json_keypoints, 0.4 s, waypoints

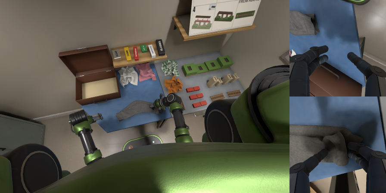R 360 -182 22, 2 7 -100, -35 -93 -8, 43, tips 0 -30 145, 12 30 146, -12 30 146. L 370 270 86, 26 -36 -89, -17 89 -41, 42, tips 0 30 145, 12 -29 147, -12 -29 146. Base. Camera 89 -14 939, 40 -10 -91, -24 -97 0
{"right": {"points": [356.7, -190.5, 141.2, 370.6, -152.2, 24.0, 348.8, -211.1, 19.1], "thumb": [0.0, -30.4, 145.0], "index": [11.5, 29.8, 146.0], "middle": [-11.5, 29.7, 146.3]}, "left": {"points": [338.3, 313.0, 193.7, 364.2, 297.2, 73.6, 374.9, 241.9, 99.0], "thumb": [0.0, 30.1, 145.4], "index": [11.5, -28.8, 146.6], "middle": [-11.5, -28.7, 146.4]}, "base": [0.0, 0.0, 0.000]}

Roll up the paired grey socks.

{"right": {"points": [358.8, -186.1, 140.3, 365.3, -167.8, 21.5, 358.3, -186.5, 19.9], "thumb": [0.0, -3.4, 136.1], "index": [11.5, 8.3, 140.5], "middle": [-11.5, 8.1, 140.8]}, "left": {"points": [338.5, 313.1, 193.6, 364.4, 297.1, 73.5, 375.1, 242.1, 98.9], "thumb": [0.0, 29.7, 145.4], "index": [11.5, -28.7, 147.0], "middle": [-11.5, -28.2, 146.9]}}
